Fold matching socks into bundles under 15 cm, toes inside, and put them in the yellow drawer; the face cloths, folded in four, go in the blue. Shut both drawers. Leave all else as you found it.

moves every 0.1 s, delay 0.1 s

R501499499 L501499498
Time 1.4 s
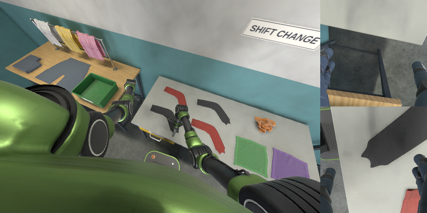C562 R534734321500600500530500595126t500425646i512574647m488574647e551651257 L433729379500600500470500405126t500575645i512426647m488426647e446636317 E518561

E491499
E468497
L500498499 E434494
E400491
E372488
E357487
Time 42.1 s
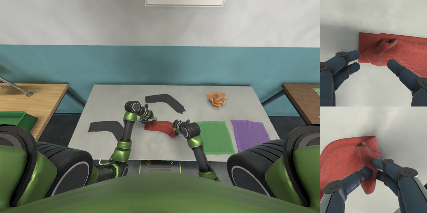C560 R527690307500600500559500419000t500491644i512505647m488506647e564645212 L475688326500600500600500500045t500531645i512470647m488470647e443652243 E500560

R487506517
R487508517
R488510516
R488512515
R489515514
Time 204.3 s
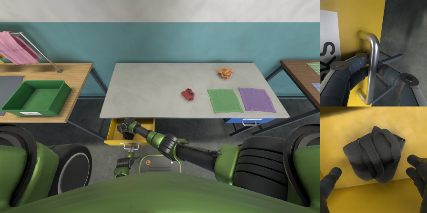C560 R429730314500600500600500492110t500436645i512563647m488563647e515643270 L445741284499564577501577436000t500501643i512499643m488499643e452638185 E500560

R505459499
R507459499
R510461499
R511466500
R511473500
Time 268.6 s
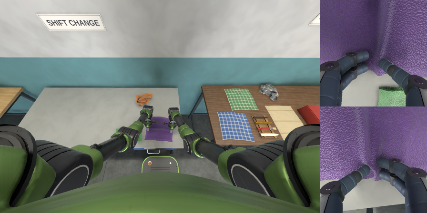C560 R526752330499600500508500600012t500486645i512514647m488515646e547651277 L474752334500600500491500400015t500517645i512484646m488485646e457648283 E500560

Rt500506500i500495500m500496500 Lt500496500m500504500
Rt500506500i500494500m500496500 Lt500496500i500505500
Rt500503500 Lt500495500i500505500m500504500
Rt500499499i500494499m500495500 Li500505500m500504500
Ri500499499m500495500 Lt500495500i500506499
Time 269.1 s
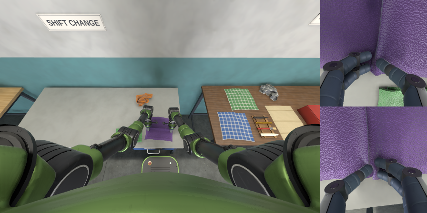C560 R526752330499600500508500600005t500489646i512510647m488512647e547651277 L474752335500600500491500400006t500512645i512489647m488488646e457647284 E500560

Rm500494499 Lt500496501i500505500m500504501
Rm500494500 Lt500496500i500505500m500504500
Rt500506497i500495498m500495498 Lt500501500i500506500m500505500
Rt500519491i500485494m500486493 L499502497t500501499i500507499m500506499
R501499497t500529483i500477488m500478488 L499499498i500502499m500506500
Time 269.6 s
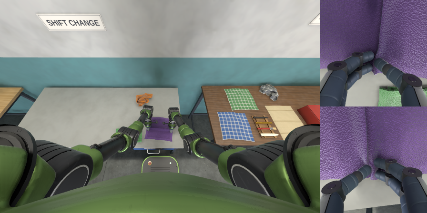C560 R526752330500600500508500600003t500488645i512508646m488508646e547651277 L474752335500600500491500400001t500510646i512492648m488492647e457648283 E500560

R501493498501500500500t500531480i500475486m500476486 L499494497501500500500m500506500
R501487498502500500500t500530481 L499487498502500500500m500506500
R500480499503500500500 L499481498503500500500t500493497i500506497m500506497
R500476499504500499500m500477487 L500476500504500500500t500481490i500516492m500515491
R500475500505500499500 L500475500505500500500t500471482i500524487m500522486
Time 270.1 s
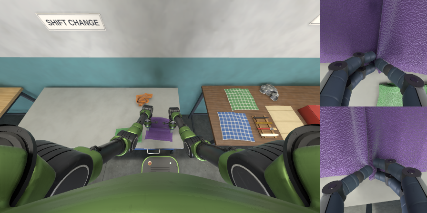C560 R528746332500600503508497600001t500490644i512508646m488507645e550652273 L476746336500600503491503400000t500508644i512498645m488497646e457649278 E500560

R501475500505500499500 L500475501506500500500t500471481i500523487m500524485
R500475501506500500500 L500475501507500499500t500476484m500520487
R500475502507500500500 L500475502507500499500t500479486
R500476502508500499500 L500476502507500499500i500518489
R500476503508500499500 L501476503508500499500
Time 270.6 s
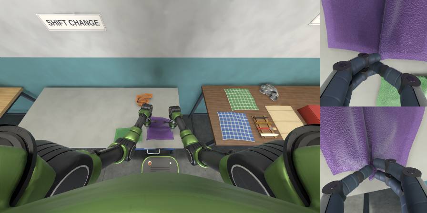C560 R528737333500599511508489599001t500490644i512508646m488508645e552654265 L476737337501599511491511401000t500501640i512503643m488502643e454653270 E500560

R501476503508500499500 L501476503508500499500
R501476504508500499500 L501476504509500499500m500518489
R501476504509500499500 L500476505509500500500t500485490i500513492m500513492
R500476506509500499500 L500477505509500500500t500490494i500509495m500509495
R500477506509500499500 L500477506509500499500t500496497i500504498m500504498
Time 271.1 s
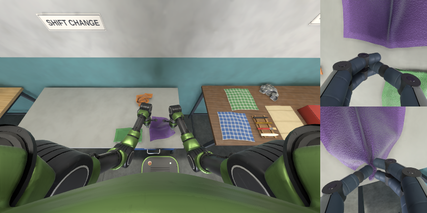C560 R528729335502598521508479598000t500490644i512508646m488508646e553655260 L476729339502598521491521403000t500501640i512503643m488502643e453654264 E500560

R501478507509500499500 L501478506509500499500t500501500i500499500m500499500
R501480507509500499500 L501480507509500499500t500507502i500495502m500495502
R501483506508500500500 L501483507508500499500t500507503i500495503m500495502
R500486506506500500500 L500486505506500500500i500495502
R500490504504500500500 L500490503t500506502
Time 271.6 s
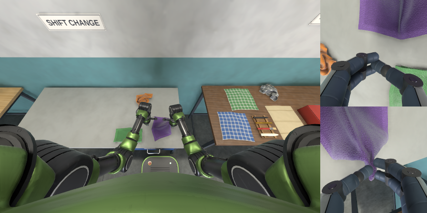C560 R529721338502595532508468594000t500490643i512508646m488508646e555656255 L476721343503595533492533406000t500505642i512499645m488499645e451655259 E500560

L500494502502500500500
hold
Lt500489495i500509496m500508496
Lt500477487i500519490m500518490
Lt500503502i500498501m500497501
